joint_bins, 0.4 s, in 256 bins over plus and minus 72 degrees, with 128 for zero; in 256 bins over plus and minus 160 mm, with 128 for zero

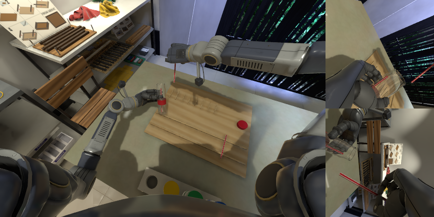R joints 37 104 -106 91 80 -16 -34, 626 -59 286, 75 -3 -66, 6 100 3, 0, tips 18 37 106, 20 53 108, 7 45 63, -10 43 56, -22 42 51. L joints 53 19 -67 86 77 -45 49, 525 13 148, 4 -100 -1, -87 -4 50, 41, tips 15 -18 124, 20 -74 125, 4 -74 126, -13 -74 121, -28 -69 109. Torso joints 572. Base. Head 0 57. Camera 103 0 670, 54 0 -84, 0 -100 0

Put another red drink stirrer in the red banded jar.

116 115 140 130 85 112 152 1 128 128 128 128 128 128 128 128 128 128 128 128 128 128 128 128 128 128 128 128 128 128 69 128 128 128 128 128 128 128 128 128 128 128 128 128 128 128 128 128 128 128 128 128
